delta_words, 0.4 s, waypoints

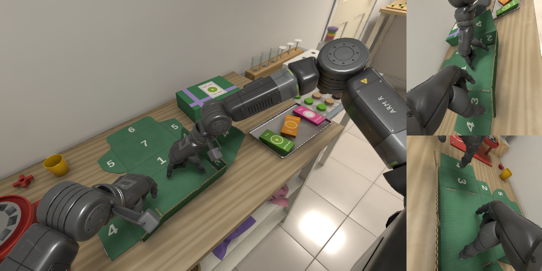R -77 549 397, 4 100 1, -99 4 -12, 66, tips 15 -8 124, 15 102 125, 6 44 74, -10 40 66, -22 39 60. L -155 479 246, 0 100 1, -25 1 -97, 36, tips 16 -13 125, 15 -84 127, 6 -44 72, -10 -40 64, -21 -39 58. Base. Camera 585, -3 70 71, 100 4 0

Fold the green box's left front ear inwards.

R right 2 down 19 near 2t500500500m500500500r500500500l501500499 L right 11 down 5 near 45 tipnear 1 ccw 6 open 16t500512499i500491499m500500502r500500502l500500502 B500500500
